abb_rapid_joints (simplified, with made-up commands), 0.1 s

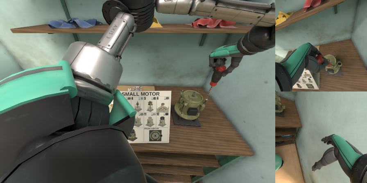R joints 113 106 -59 127 -72 99 -161, 260 -377 481, 0 0 -100, 99 14 0, 96, tips 15 -12 123, 21 106 124, 4 106 125, -13 107 122, -28 104 102. L joints 130 30 -120 94 83 -96 132, 540 196 393, 27 -2 -96, -27 -96 -5, 14, tips 14 -26 124, 15 -66 125, 7 -45 63, -10 -43 56, -22 -42 51. Torso joints 417. Base. Head 57 39. Camera 50 71 588, 42 65 -63, 84 -55 -1
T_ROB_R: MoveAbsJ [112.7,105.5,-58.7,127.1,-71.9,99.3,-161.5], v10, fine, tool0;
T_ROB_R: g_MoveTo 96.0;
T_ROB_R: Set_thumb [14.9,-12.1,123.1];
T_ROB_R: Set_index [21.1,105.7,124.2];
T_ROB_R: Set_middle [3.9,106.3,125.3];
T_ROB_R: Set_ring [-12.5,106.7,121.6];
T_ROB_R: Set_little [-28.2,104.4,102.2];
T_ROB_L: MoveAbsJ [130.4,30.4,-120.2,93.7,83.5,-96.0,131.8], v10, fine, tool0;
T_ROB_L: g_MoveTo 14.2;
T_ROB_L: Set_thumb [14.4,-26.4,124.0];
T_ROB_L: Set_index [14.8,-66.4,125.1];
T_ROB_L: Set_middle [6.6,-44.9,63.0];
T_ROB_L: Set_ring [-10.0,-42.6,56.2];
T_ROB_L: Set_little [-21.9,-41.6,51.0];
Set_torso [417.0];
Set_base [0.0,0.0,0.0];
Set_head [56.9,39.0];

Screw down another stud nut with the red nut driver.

T_ROB_R: MoveAbsJ [112.8,105.5,-58.6,127.2,-71.8,99.3,-161.3], v10, fine, tool0;
T_ROB_L: MoveAbsJ [129.3,28.1,-119.6,90.4,85.7,-99.5,136.1], v150, fine, tool0;
T_ROB_L: g_MoveTo 0.0;
T_ROB_L: Set_thumb [19.1,-64.2,107.2];
T_ROB_L: Set_index [22.1,-28.8,106.9];
T_ROB_L: Set_middle [6.5,-45.2,63.4];
T_ROB_L: Set_ring [-10.1,-42.7,56.0];
T_ROB_L: Set_little [-21.5,-41.7,50.9];
Set_head [56.8,39.0];
